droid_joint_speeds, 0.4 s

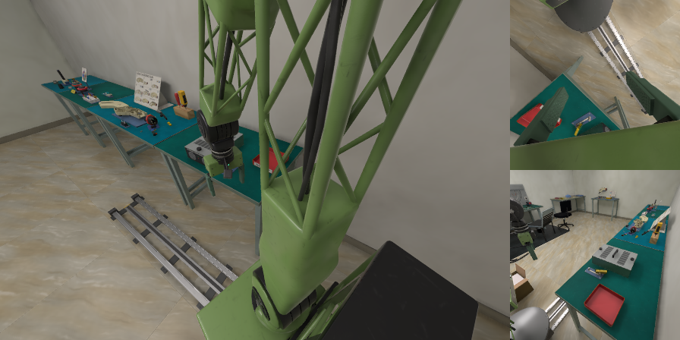R joints 8 0 147 0 34 -1, 391 -45 238, 0 0 -100, 12 99 0, 104. Torso joints 566. Camera 5 142 693, 57 -47 -67, -63 -78 0

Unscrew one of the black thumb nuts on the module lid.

[0.00, 0.00, 0.00, 0.00, 0.00, 0.00, 0.00, 0.000]
